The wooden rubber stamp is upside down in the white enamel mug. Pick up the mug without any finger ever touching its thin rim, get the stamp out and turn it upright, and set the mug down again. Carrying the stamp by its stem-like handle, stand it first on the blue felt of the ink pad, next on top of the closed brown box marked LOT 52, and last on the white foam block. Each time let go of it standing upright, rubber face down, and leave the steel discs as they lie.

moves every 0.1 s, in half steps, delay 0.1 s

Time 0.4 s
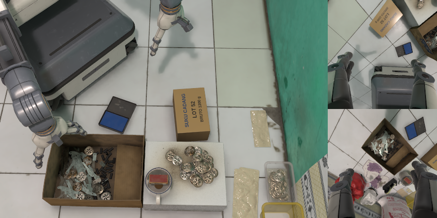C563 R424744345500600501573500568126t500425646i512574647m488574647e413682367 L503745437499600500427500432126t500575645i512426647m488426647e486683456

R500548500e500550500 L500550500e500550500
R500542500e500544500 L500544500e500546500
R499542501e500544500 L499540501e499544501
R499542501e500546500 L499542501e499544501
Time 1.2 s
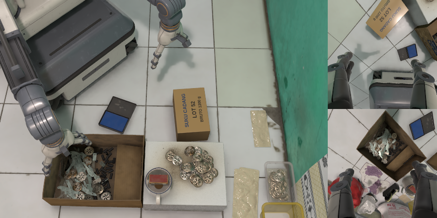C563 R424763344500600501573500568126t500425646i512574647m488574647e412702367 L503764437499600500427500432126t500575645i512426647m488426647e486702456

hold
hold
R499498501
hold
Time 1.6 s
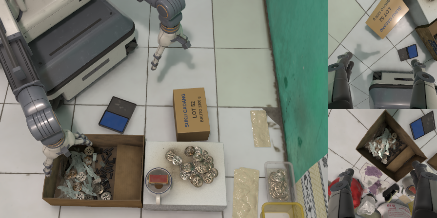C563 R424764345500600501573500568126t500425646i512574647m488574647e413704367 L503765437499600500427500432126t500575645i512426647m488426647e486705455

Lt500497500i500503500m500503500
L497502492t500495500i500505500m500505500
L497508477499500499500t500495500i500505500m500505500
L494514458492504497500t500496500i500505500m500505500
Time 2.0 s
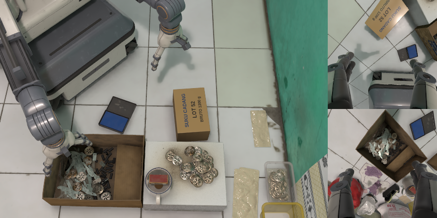C563 R424764345500600501573500568126t500425646i512574647m488574647e413704367 L503766436499600500427500432124t500571646i512430647m488430647e486705455

L491522438486508494500t500496500i500505500m500505500
L489528424476514490500i500504500m500504500
L489530415463522486500t500497500
L486532410453526485500t500497501i500503501m500503501
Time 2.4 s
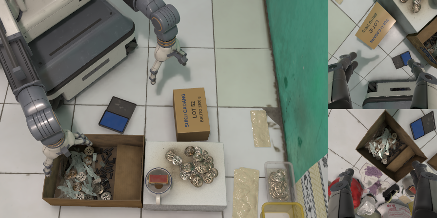C563 R424764345500600501573500568126t500425646i512574647m488574647e413704367 L501771421504599487422495438114t500567646i512436647m488436647e483709449

L486532407449528480500t500501500i500500499m500500499
L486534407446530480500t500497501i500504501m500504501
L486534407446530480500t500500499i500499499m500499499
L487534408448528482500
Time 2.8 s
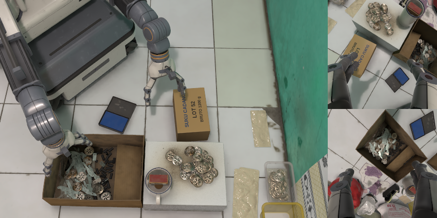C563 R424764345500600501573500568126t500425646i512574647m488574647e413704367 L498779400510587451410487459110t500565646i512438647m488438647e478720450

L489532412450528482500
L491530421455524483500i500499500m500499500
L493526431459522484500
L493522439465520487500
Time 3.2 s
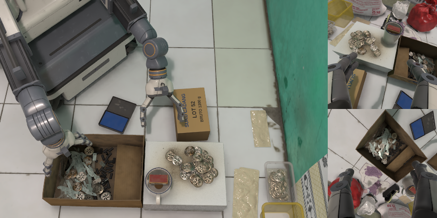C563 R424764345500600501573500568126t500425646i512574647m488574647e413704367 L496786382507564424402489481112t500565645i512436646m488436646e477737448

L494520443467516487500
L494520443469516489500
L494520441469516489500
L493522434473514490500
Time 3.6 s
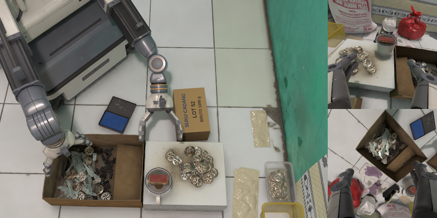C563 R424764345500600501573500568126t500425646i512574647m488574647e413704367 L495790369502545411400495496112t500565645i512436647m488436647e480751443

L491524429479512493500
L494518441487508496500
L496512459
L496504479496500499500
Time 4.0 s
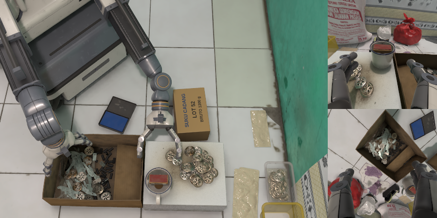C563 R424764345500600501573500568126t500425646i512574647m488574647e413704367 L493795355497533406400499503112t500565645i512436647m488436647e483763432

hold
L500496500500500500500
hold
L500498500
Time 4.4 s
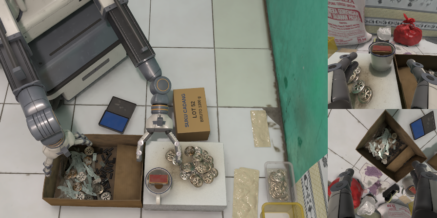C563 R424764345500600501573500568126t500425646i512574647m488574647e413704367 L493796353497533405400500503112t500565645i512436647m488436647e482764430

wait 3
L500496500
L500494500
hold
hold
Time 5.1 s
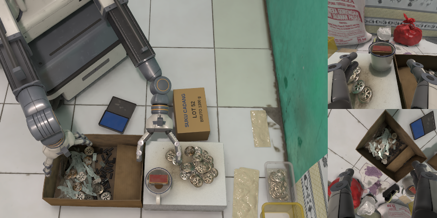C563 R424764345500600501573500568126t500425646i512574647m488574647e413704367 L493796353497533406400500503112t500565645i512436647m488436647e482764430

hold
L500504492
L500514477
L500526463
L500536452t500495500i500504500m500504500
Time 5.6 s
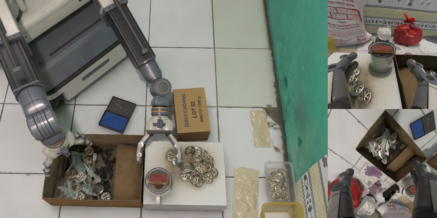C563 R424764345500600501573500568126t500425646i512574647m488574647e413704367 L493797351497533406400500503112t500565645i512436647m488436647e483765428

L500538446t500494500i500505500m500505500
L497532446i500505500m500505500
L497520458t500495501i500504501m500504501
L500508472t500500501i500501500m500501500
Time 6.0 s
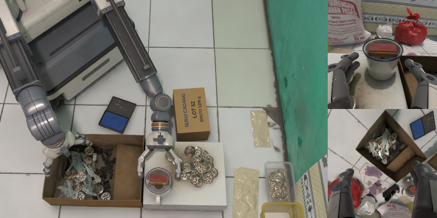C563 R424764345500600501573500568126t500425646i512574647m488574647e413704367 L493805340497533406400500503103t500560645i512440647m488440647e483773417

L500500486t500496502i500505501m500505501
Lt500488501i500512501m500512501
Lt500498500i500502500m500502500
Lt500493500i500505500m500505500
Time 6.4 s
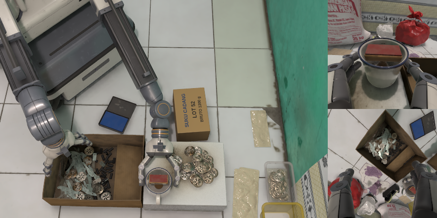C563 R424764345500600501573500568126t500425646i512574647m488574647e413704367 L493807336497533406400500503093t500556647i512445647m488445647e484775413

Lt500501499i500502499m500502499
Lt500493499i500509499m500509499
Lt500493498i500510499m500510499
Lt500491499i500511500m500511500
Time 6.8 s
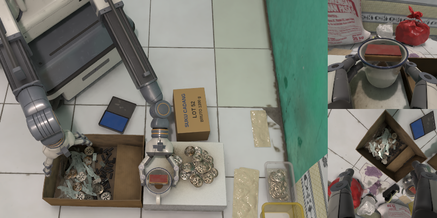C563 R424764345500600501573500568126t500425646i512574647m488574647e413704367 L493807336497533406400500503083t500551646i512451647m488451647e484775413

Lt500501500i500502500m500501500
Lt500491500i500508500m500508500
Lt500479499i500515499m500515499
Lt500474497i500519498m500519498
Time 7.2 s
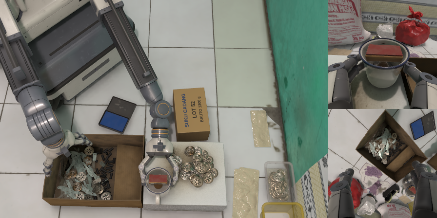C563 R424764345500600501573500568126t500425646i512574647m488574647e413704367 L493807336497533406400500503077t500549646i512455647m488455647e484775413

hold
Lt500472495i500522497m500522497
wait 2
L500490500
L500482500
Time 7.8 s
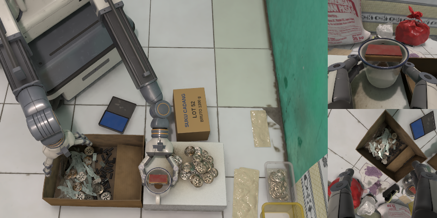C563 R424764345500600501573500568126t500425646i512574647m488574647e413704367 L493807336497533406400500503074t500547646i512456647m488456647e484775413

L500462500
L500442503
L503422517503494508500
L507412530504486518500
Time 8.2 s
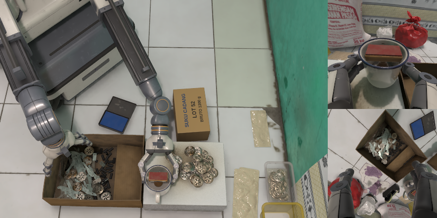C563 R424764345500600501573500568126t500425646i512574647m488574647e413704367 L493798337497533406400499503074t500547645i512456647m488456647e483769414

L513428549509476528500
L516454564510470535500
L518474569510468538500
L521488569511468540500
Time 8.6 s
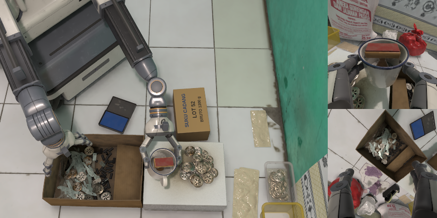C563 R424764345500600501573500568126t500425646i512574647m488574647e413704367 L496786348506539408404478484074t500547645i512456647m488456647e480753423

L520494568513470538500
L518496566511470537500
L518498566513468538500
L520498568511468540500
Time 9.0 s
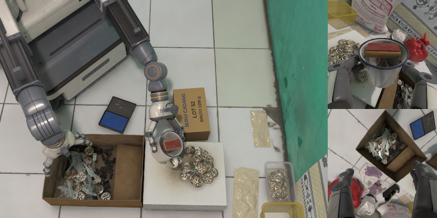C563 R424764345500600501573500568126t500425646i512574647m488574647e413704367 L500785363514550414420455461074t500547645i512456647m488456647e479747434

L521496572511466542500
L523496579513464544500
L524496581514464545500
L526498582516462547500
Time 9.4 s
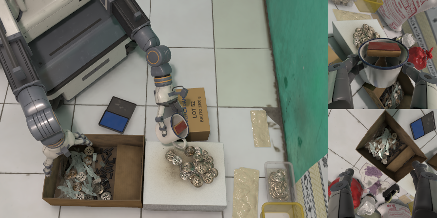C563 R424764345500600501573500568126t500425646i512574647m488574647e413704367 L505786379517562424449439439074t500547645i512456647m488456647e480740444

L526498582516462547500
L523502582516462547500
L524514578514464545500
L523530571511466542500
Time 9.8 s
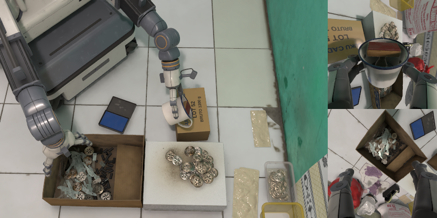C563 R424764345500600501573500568126t500425646i512574647m488574647e413704367 L510787397513575436491436424074t500547645i512456647m488456647e485734453

L517550551510474533500
L509560528507482521500
L503552511504490513500
L501536504
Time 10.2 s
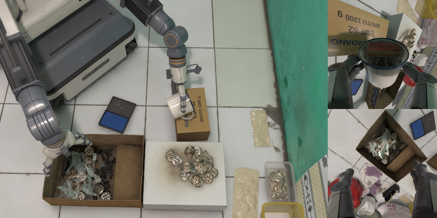C563 R424764345500600501573500568126t500425646i512574647m488574647e413704367 L513798406507581442518442421074t500547645i512456647m488456647e491739458

L501518501
hold
hold
hold
L507500504492500520500
